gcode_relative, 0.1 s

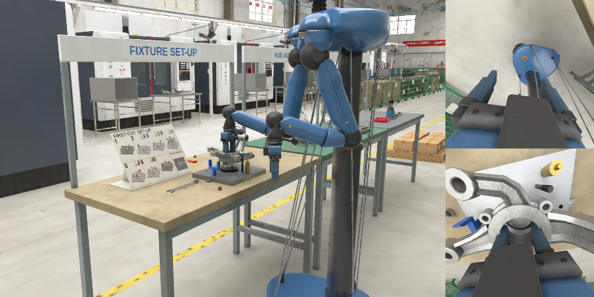R 438 -263 967, 1 0 -100, -58 -81 -1, 47. L 236 225 991, 0 0 -100, 0 -100 0, 94. Base. Camera 373 1862 1432, 5 -98 -20, -100 -5 -1

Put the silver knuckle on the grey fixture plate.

T1 G91 G1 X0.1 Y-0.6 Z-7.7 A0.2 B-0.1 C0.0 S86.6
